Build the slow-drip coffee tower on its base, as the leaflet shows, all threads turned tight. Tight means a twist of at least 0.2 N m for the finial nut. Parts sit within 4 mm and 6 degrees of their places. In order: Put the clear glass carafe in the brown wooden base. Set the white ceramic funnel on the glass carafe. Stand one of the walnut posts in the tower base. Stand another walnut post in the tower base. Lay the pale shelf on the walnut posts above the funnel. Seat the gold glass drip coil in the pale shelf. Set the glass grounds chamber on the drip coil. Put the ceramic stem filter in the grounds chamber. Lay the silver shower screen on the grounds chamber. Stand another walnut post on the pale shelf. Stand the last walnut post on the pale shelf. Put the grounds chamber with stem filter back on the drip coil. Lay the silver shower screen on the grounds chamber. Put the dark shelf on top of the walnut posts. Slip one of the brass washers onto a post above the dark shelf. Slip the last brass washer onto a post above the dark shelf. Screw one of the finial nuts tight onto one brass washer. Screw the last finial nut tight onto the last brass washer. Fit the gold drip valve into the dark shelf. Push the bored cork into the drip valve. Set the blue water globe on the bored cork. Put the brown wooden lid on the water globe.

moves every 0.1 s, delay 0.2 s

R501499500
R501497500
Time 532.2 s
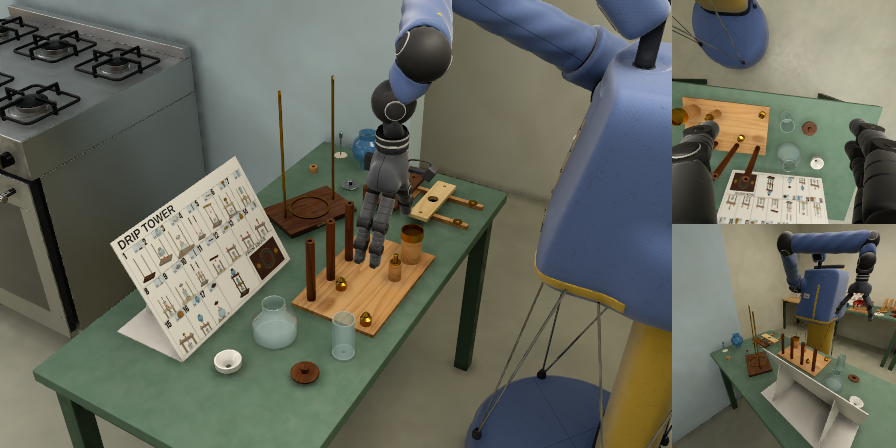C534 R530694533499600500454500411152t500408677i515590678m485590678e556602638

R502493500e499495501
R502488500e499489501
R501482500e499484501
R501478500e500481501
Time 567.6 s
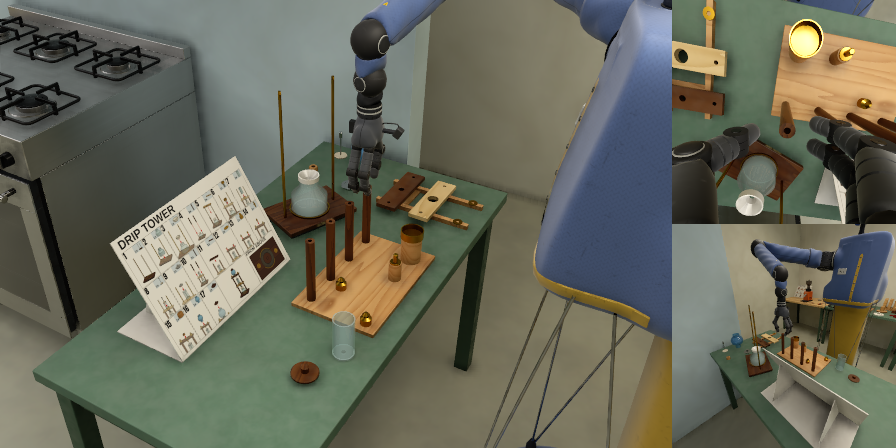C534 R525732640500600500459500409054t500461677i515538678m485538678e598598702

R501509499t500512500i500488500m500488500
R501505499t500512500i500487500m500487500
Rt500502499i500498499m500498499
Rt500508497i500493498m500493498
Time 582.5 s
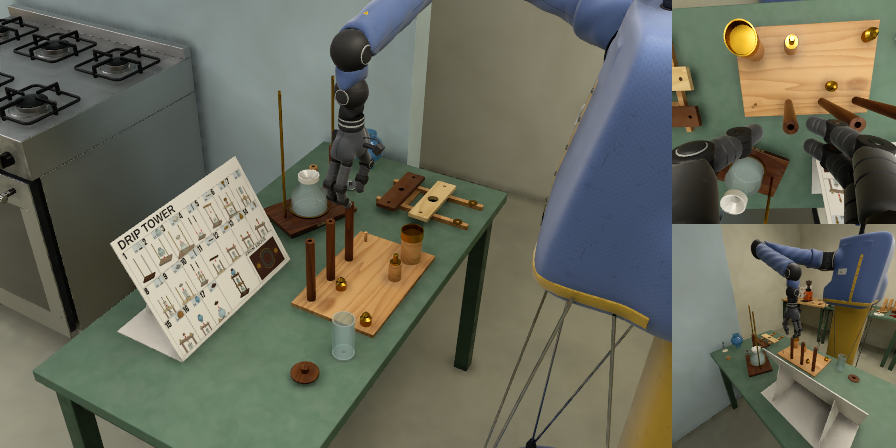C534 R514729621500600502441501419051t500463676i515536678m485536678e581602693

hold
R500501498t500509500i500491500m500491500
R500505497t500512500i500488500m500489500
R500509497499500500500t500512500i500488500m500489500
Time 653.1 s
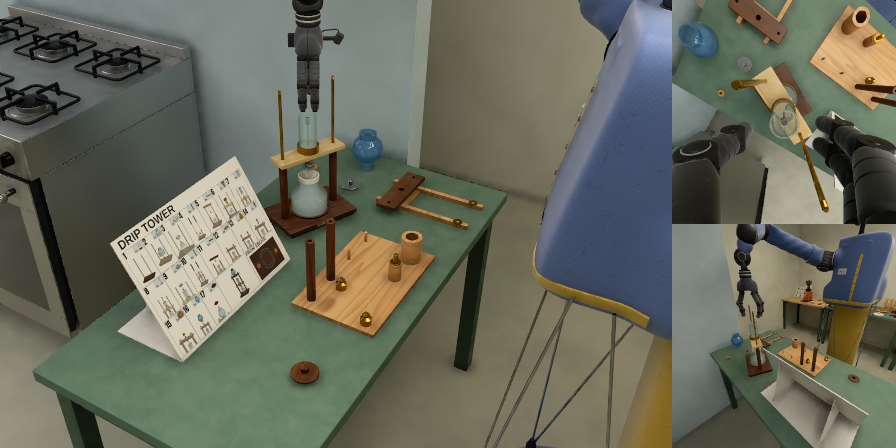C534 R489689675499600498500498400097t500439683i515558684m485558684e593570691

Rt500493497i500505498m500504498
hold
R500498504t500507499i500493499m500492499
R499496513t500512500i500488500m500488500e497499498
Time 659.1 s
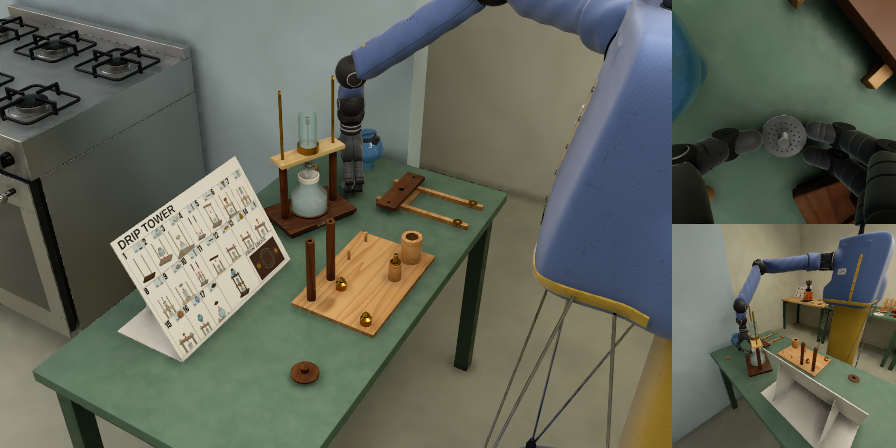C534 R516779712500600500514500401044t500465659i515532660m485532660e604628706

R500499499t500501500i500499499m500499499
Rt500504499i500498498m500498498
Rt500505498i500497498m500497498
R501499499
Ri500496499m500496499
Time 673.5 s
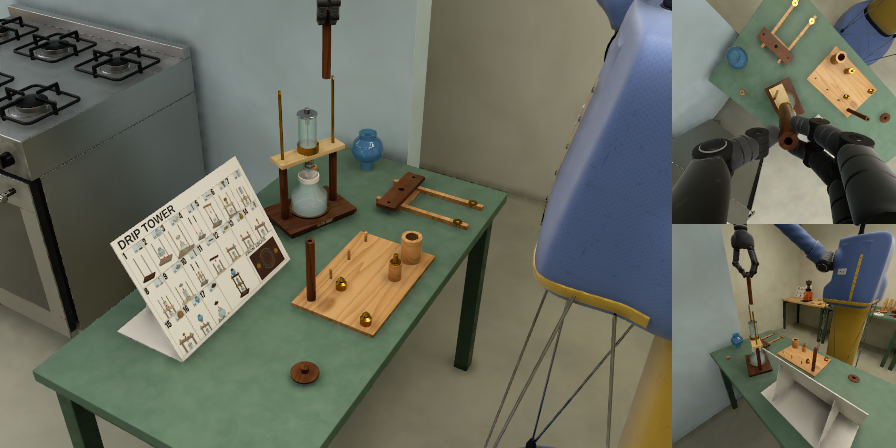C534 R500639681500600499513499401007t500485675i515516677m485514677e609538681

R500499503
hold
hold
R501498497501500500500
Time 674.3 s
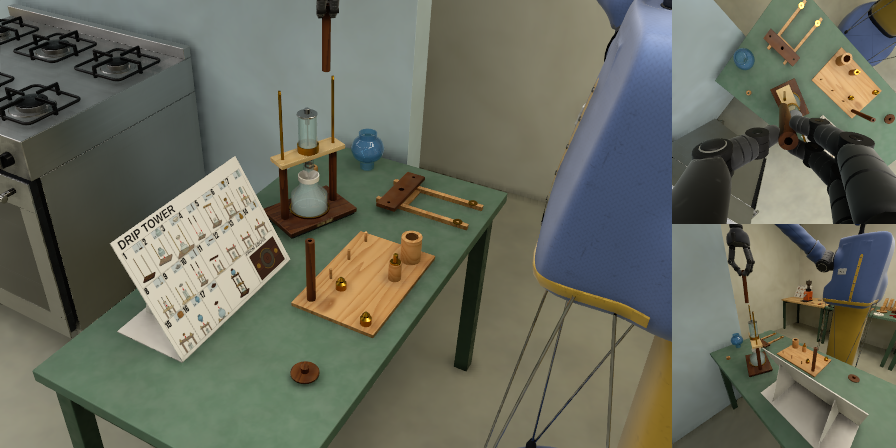C534 R499638685500600500513500401007t500485675i515516677m485514677e609537680

R511504498
R507505498
R503502498
hold
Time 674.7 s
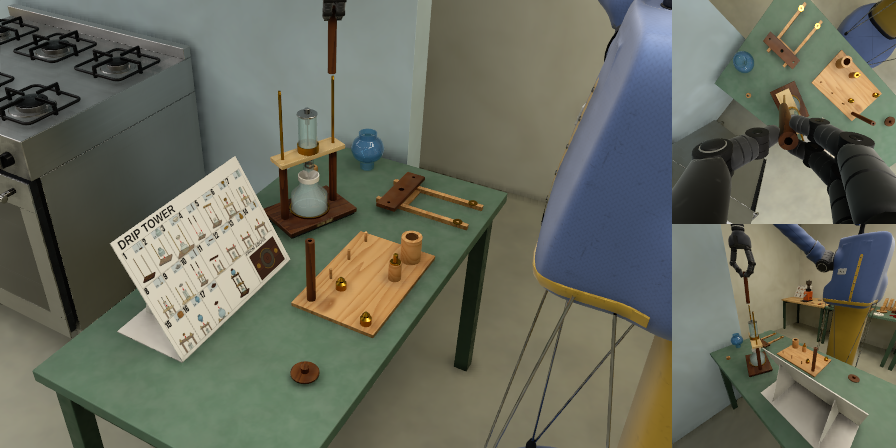C534 R503640686500600500513500401007t500485675i515516677m485514677e613538682

hold
hold
hold
hold
R501498498
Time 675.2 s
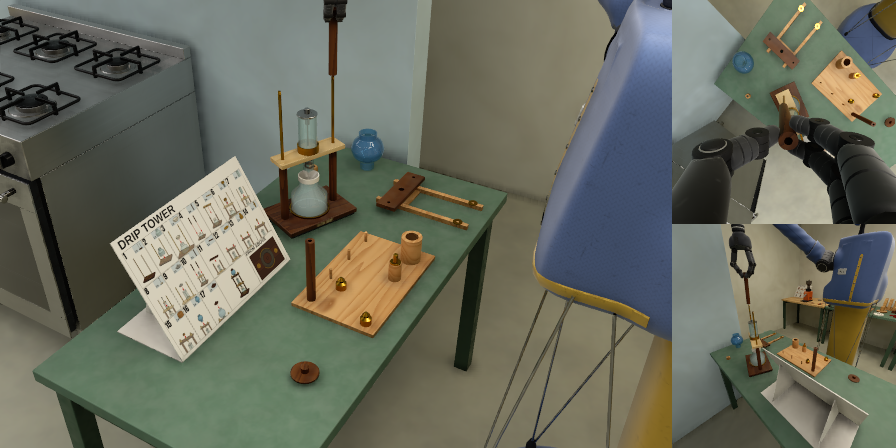C534 R504640686500600500513500401007t500485675i515516677m485514677e613539683

R501498498
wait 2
R501499498
R500501498
R500503498
R500503498
R500503498
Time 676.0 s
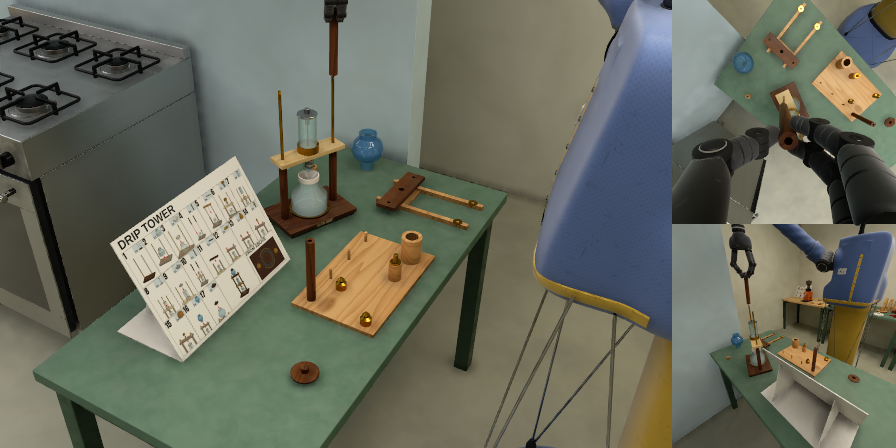C534 R504641686500600500513500401007t500485675i515516677m485514677e613539683

R501503498
R501502498
hold
hold
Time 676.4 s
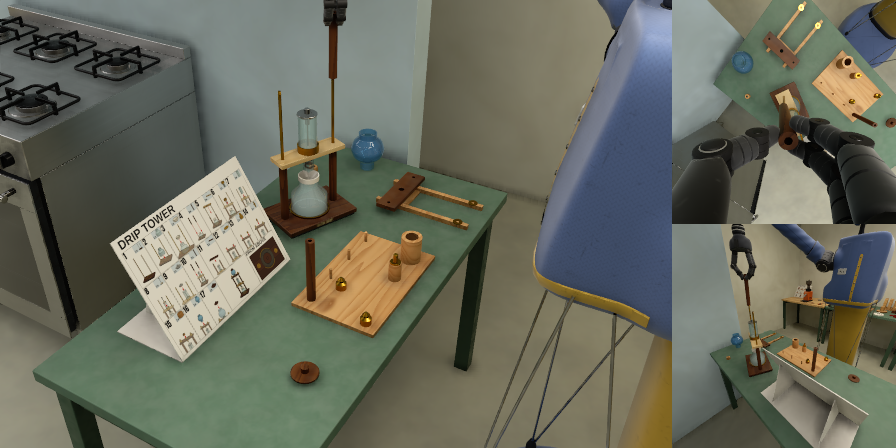C534 R504643686500600500513500401007t500485675i515516677m485514677e613540684

hold
hold
hold
R500499497
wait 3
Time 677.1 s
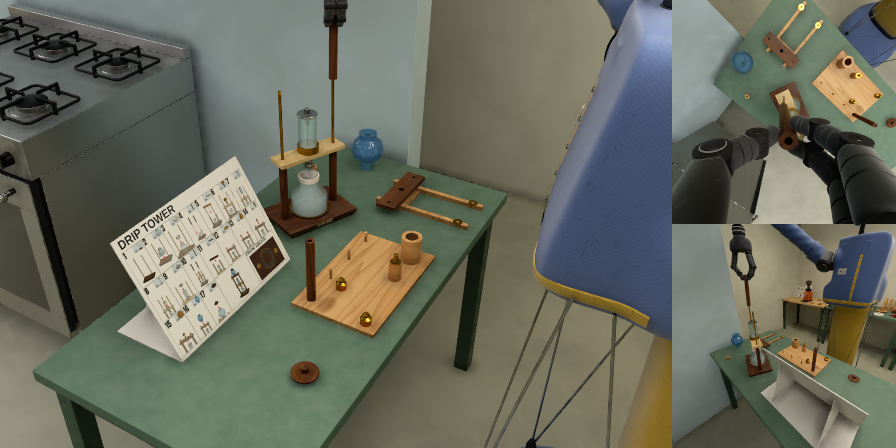C534 R504643685500600500513500401007t500485675i515516677m485514677e613540684

R500506501498500499500
R499516504497500499500e491512505
R499529504497500499500e492517508
R500538502e493522511
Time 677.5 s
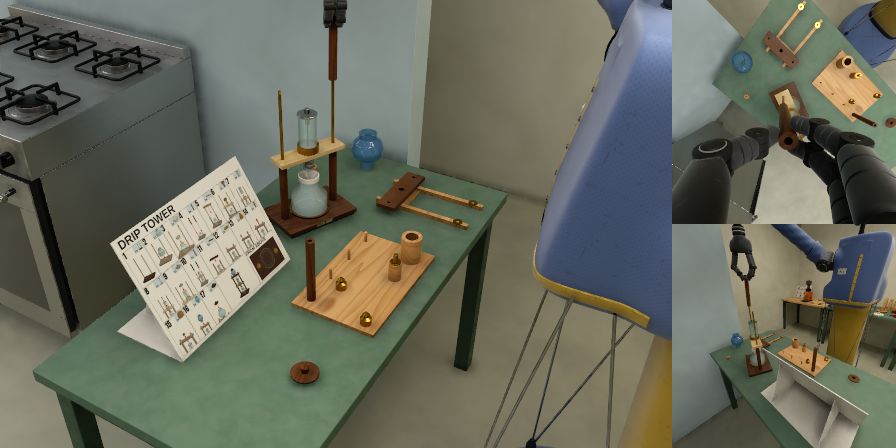C534 R503645685500600499513499401007t500485675i515516677m485514677e612541684

R501543499e493525513
R501544498e493525513
R501544498e493525512
R501544498e494532515
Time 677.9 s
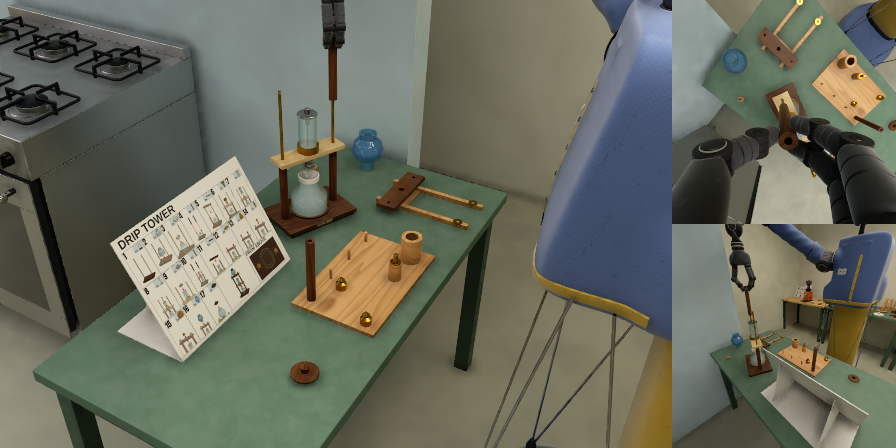C534 R503660687502600496513496401007t500485675i515516677m485514677e609549688

R501540498e495538518
R501535499
R501525499
R501516498
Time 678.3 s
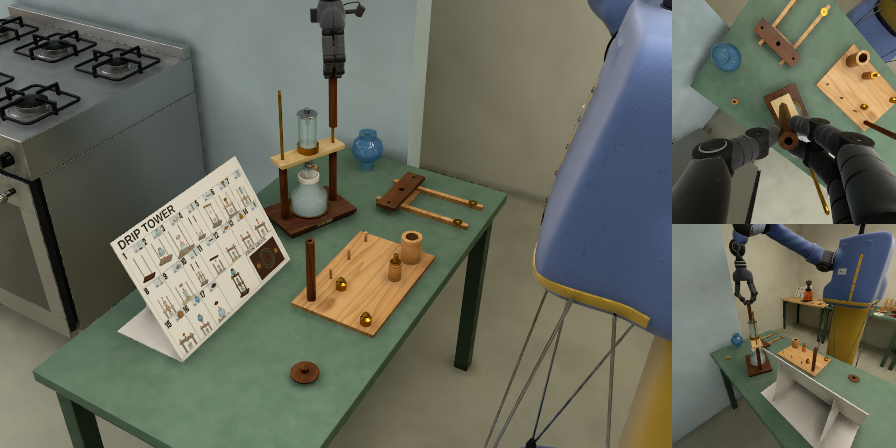C534 R503677687502600497513496401007t500485675i515516677m485514677e607561694

R501509498
R501508498
hold
R501501499
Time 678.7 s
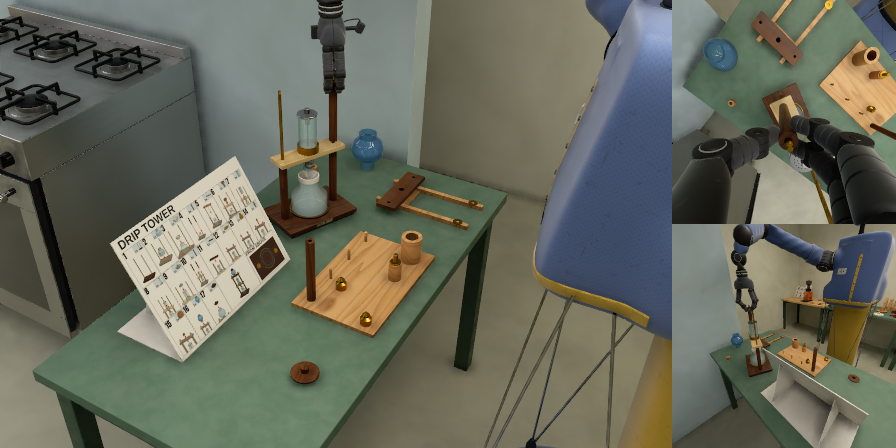C534 R503688687501600497513496401007t500485675i515516677m485514677e606566696

Rt500511496i500488495
hold
R500498499
hold
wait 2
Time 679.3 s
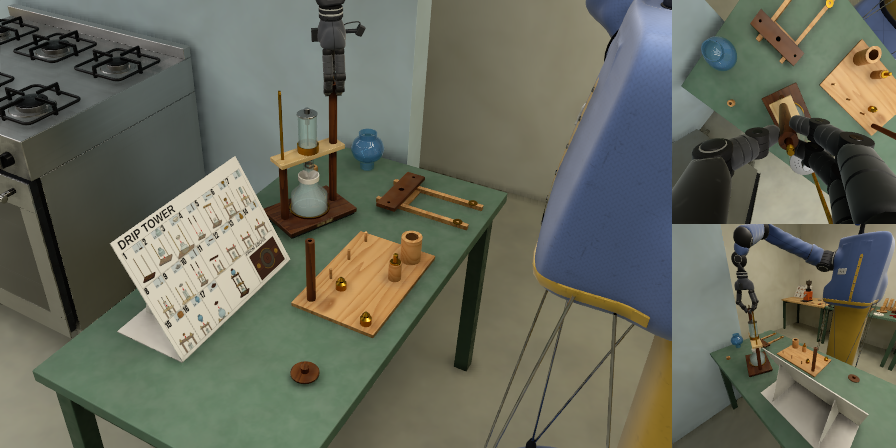C534 R503690687501600497513496401007t500485675i515515677m485514677e606567696

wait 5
Rt500505498i500495498m500495498
R501499498t500499500i500501500m500501500
Rt500498500i500502500m500502500
Rt500497500i500503500m500503500
Rt500496500i500503500m500503500
Rt500491500i500509500m500510500
Rt500483500i500517500m500519500
Rt500484501i500515501
hold
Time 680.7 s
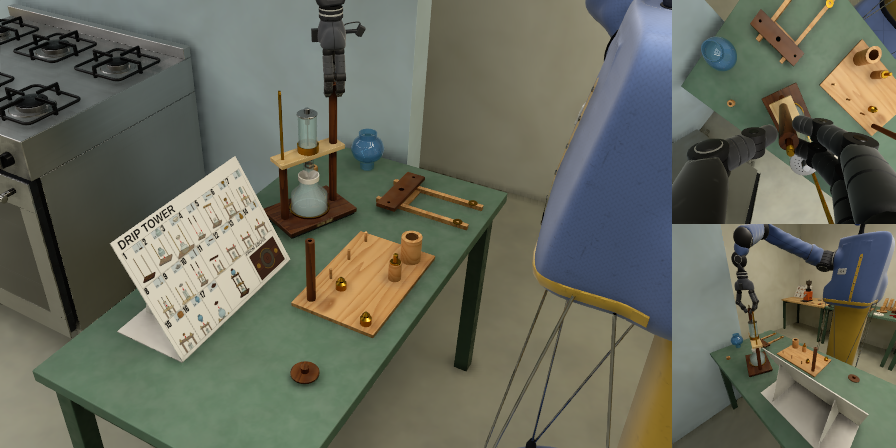C534 R503690687501600497513496401018t500479676i515521677m485519678e606567696

Rm500504500
hold
hold
hold
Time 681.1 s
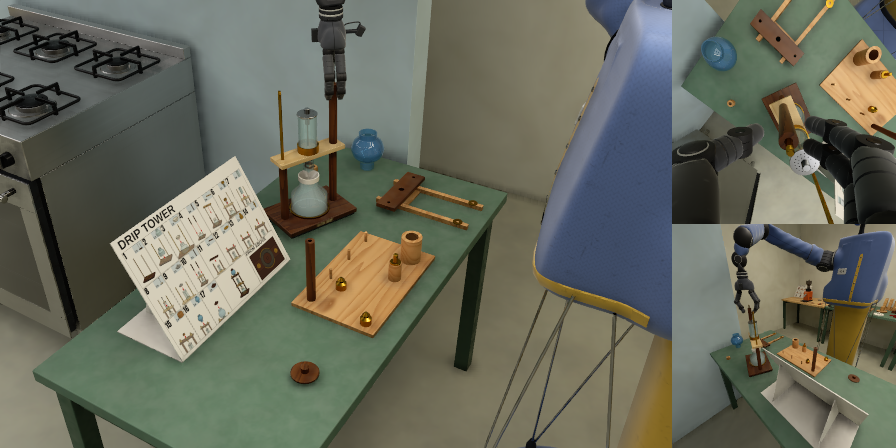C534 R503690687501600497513496401049t500464677i515535678m485535678e606567696

hold
R500492499
R500482499
R500473499
R501470498
R500472492
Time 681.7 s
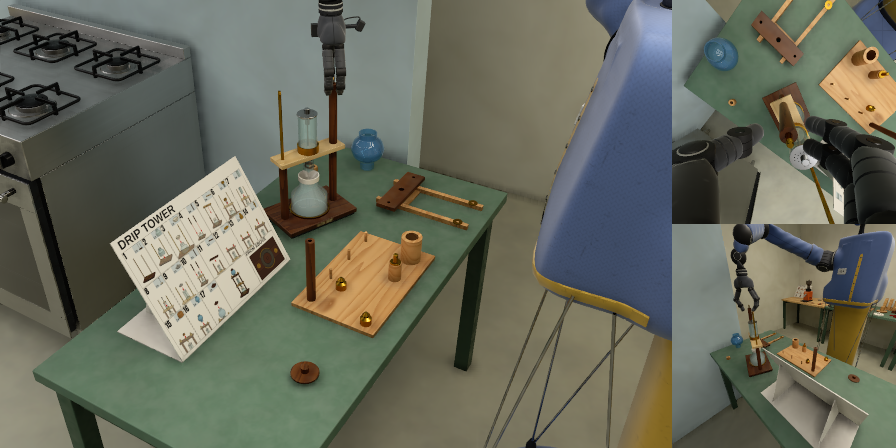C534 R503685687501600496513496401049t500464677i515535678m485535678e606566696

R498477483e496488493
R498487475
R497497468
R497507464
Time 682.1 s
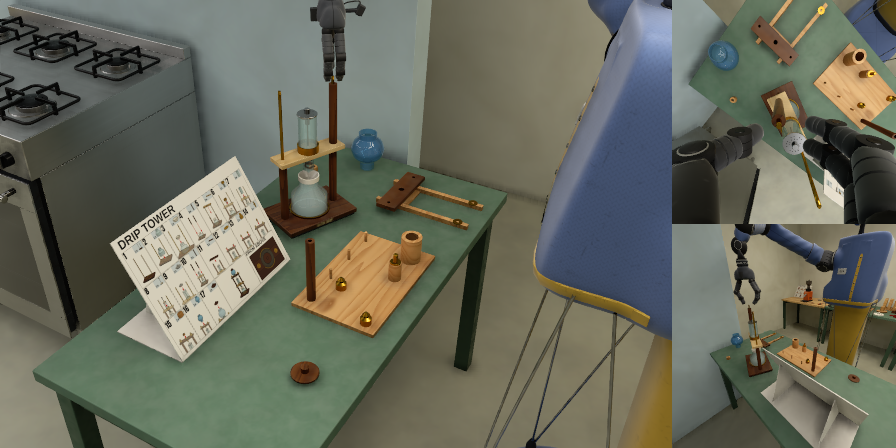C534 R502675683501600497513497401049t500464677i515535678m485535678e607560694

R496513462501499500500
R496519459e482508495
R495523455e479510494
R495526452e476513494
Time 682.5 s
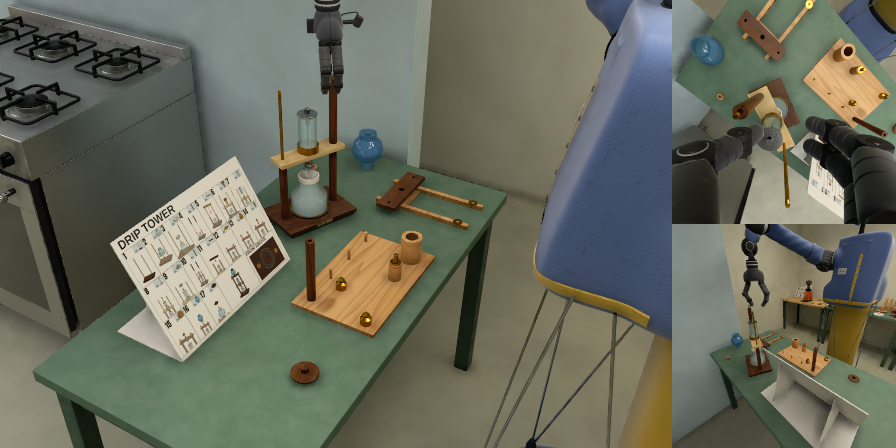C534 R501679668501600498514498401049t500464677i515535678m485535678e603560692

R495527452500499500500
R495528453
R495527453500499501500
R495527453500499501500e471516489
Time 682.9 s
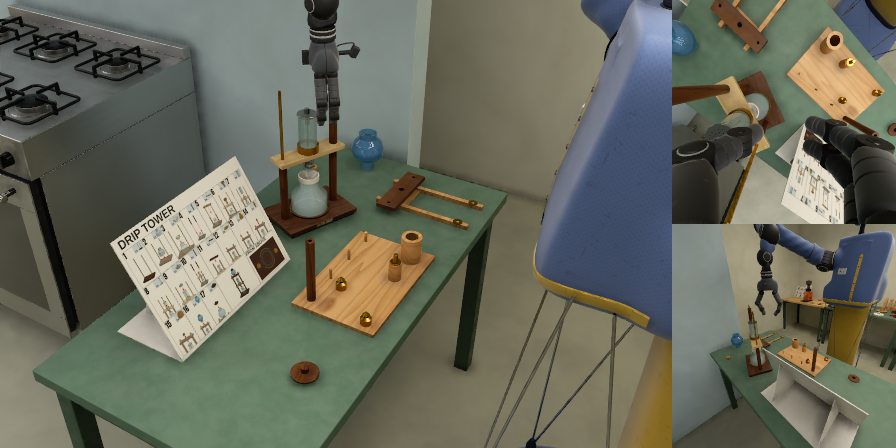C534 R499689651502600498514498401049t500464677i515535678m485535678e593564689

R494527452e469515486
R494526452500499501500e468516484
R495526451
R495525452
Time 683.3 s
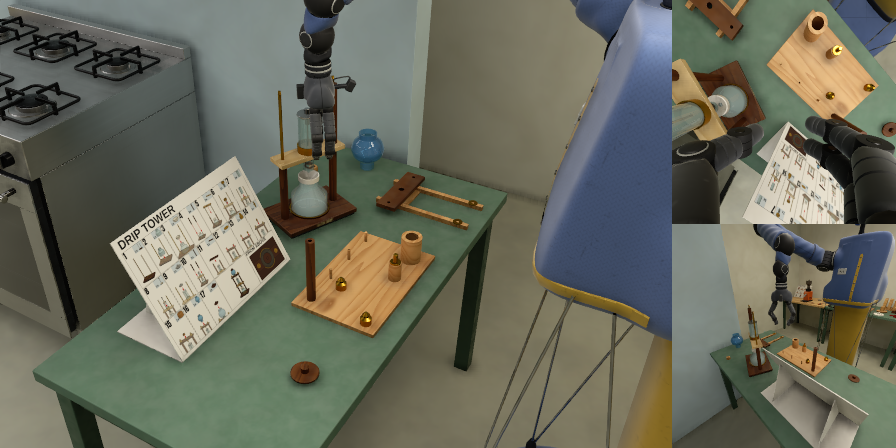C534 R496703628501600499515499401049t500464677i515535678m485535678e580570683

R495525452500500501500
R494524451e466518476
R494524450501499500500
R495523450
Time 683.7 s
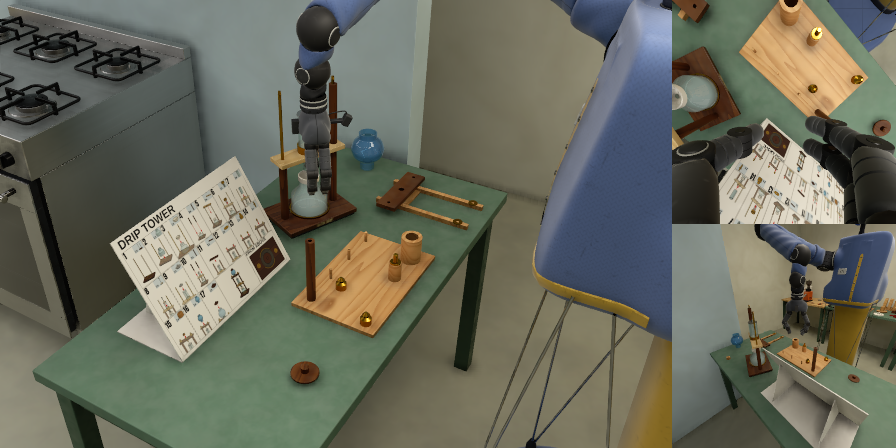C534 R494714608500600500516499401049t500464677i515535678m485535678e566578675

R495523452500499501500
R496520459e476518478
R497517470
R499510483
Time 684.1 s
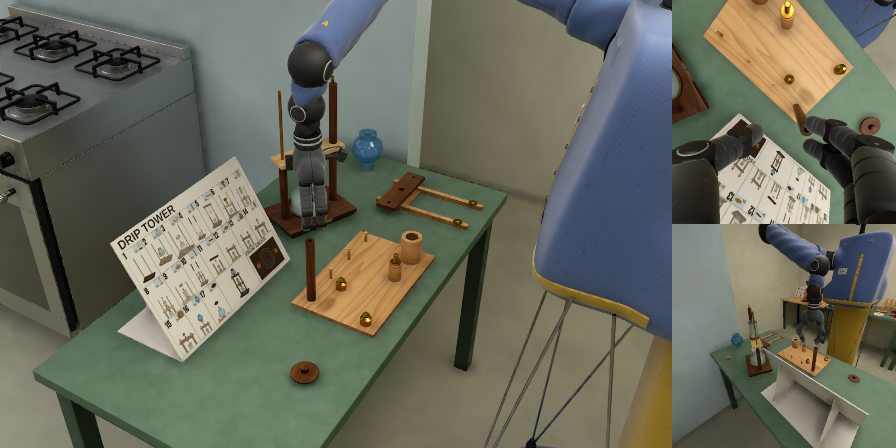C534 R491725588500600500517500401049t500464677i515535678m485535678e551585662

R500504492
hold
hold
hold
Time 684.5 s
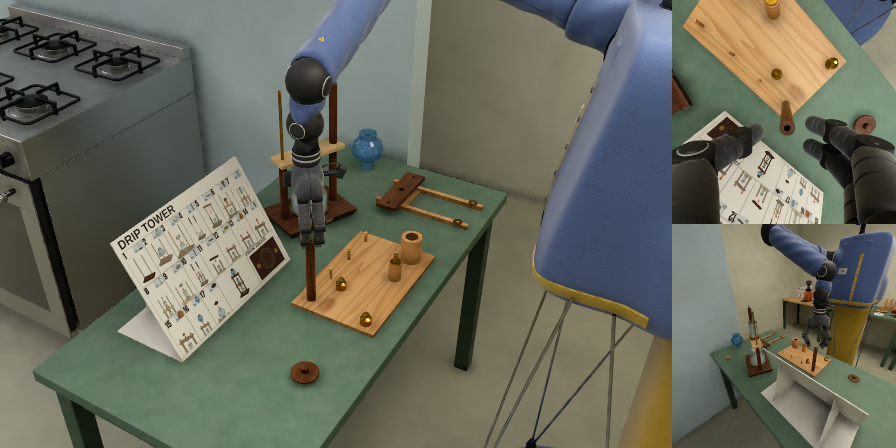C534 R490729582500600500517500401049t500464677i515535678m485535678e546589657

hold
hold
R500499500
hold
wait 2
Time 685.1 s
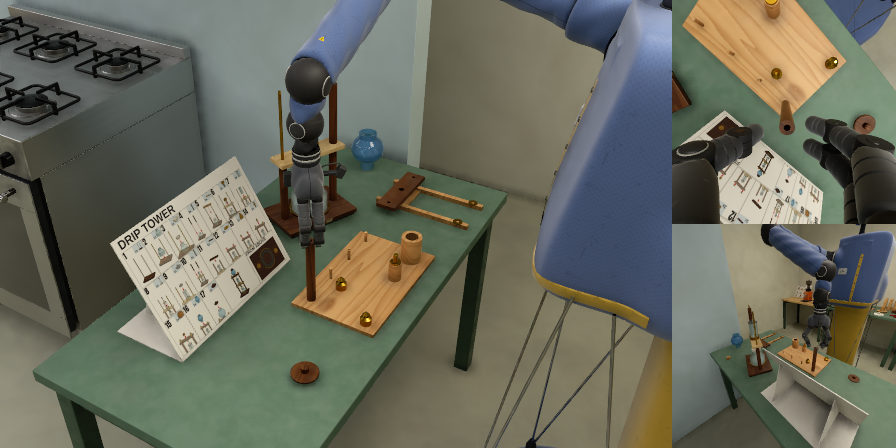C534 R490729582500600500517500401049t500464677i515535678m485535678e546589657

R501503498t500505500i500494500m500496501
R501507497t500512500i500488500m500489501
R501511497t500512500i500487500m500489500
R501513498t500512500i500487500m500487500
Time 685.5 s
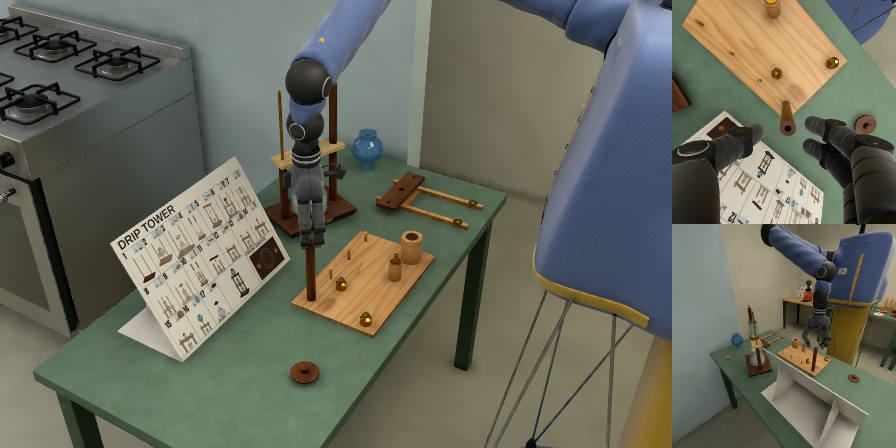C534 R490730582500600500517500401045t500466677i515533678m485534678e546589657

R501513499t500512500i500488500m500487500
R501512499t500505500i500494500m500489500
R500508499t500505500i500494500m500494500
R500505499t500503499i500497499m500498499
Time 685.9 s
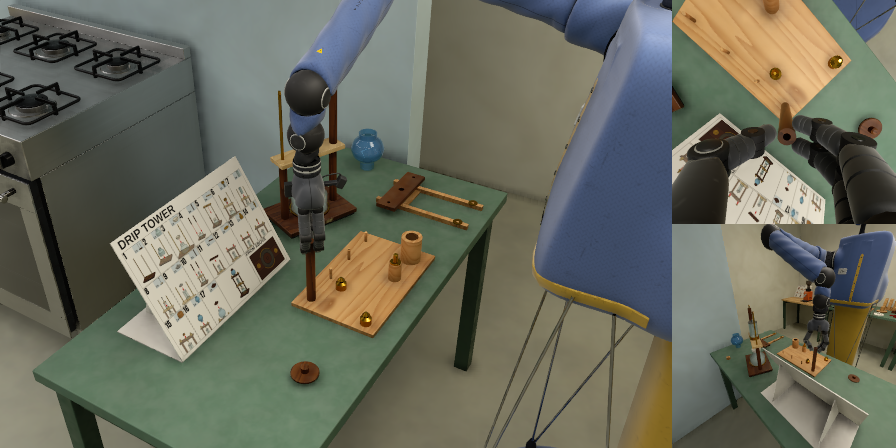C534 R491736582500600500517500401015t500481677i515518679m485519679e545594657

Rt500509496i500493497m500496497
Rt500513494i500490495m500492496
Rt500511495i500492496m500493497
Rt500512495i500490496m500492497
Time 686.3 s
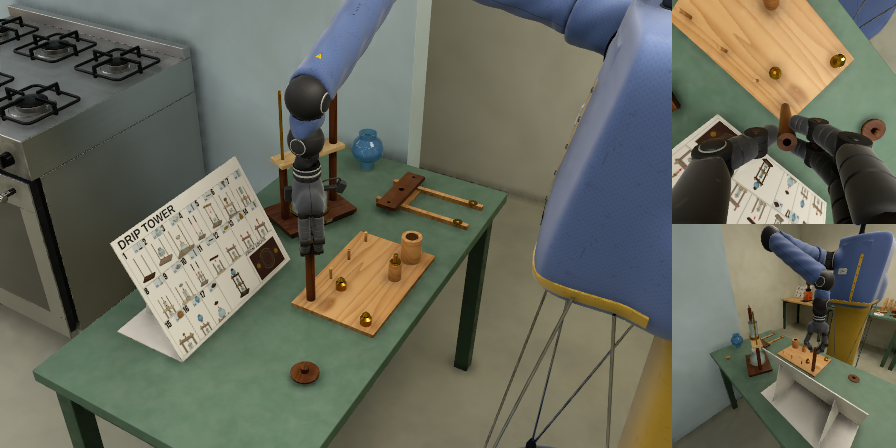C534 R490738582500600500517500401009t500483676i515515678m485515677e544596657

Rt500514495i500489496m500491497
Rt500515494i500488496m500490497
Rt500514494
Rt500513494
Rt500512495i500488496
Rt500511495i500489496m500491497
Ri500490496m500492497
Rt500510496m500493497
Ri500491496
hold
R501497499t500510496i500491497
R501488498e501492499
R500477499e503484499
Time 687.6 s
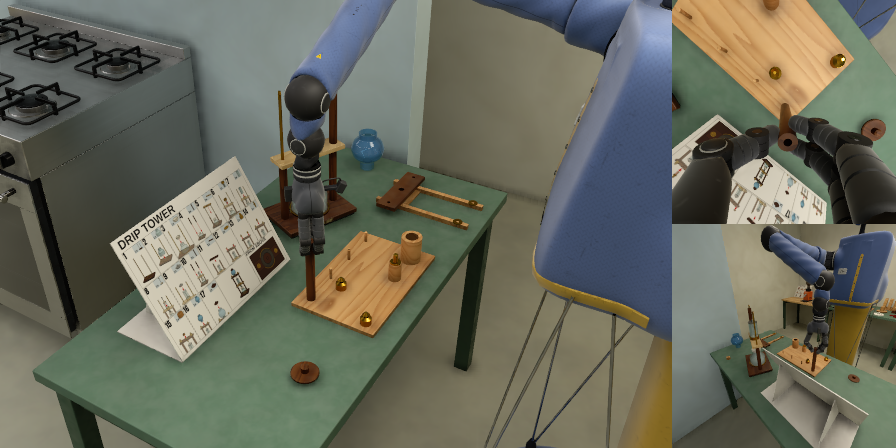C534 R491738582500600500517500401008t500485676i515515678m485515677e544596657

R499466501e507478502
R498460505e511474505
R494456515
R491455524
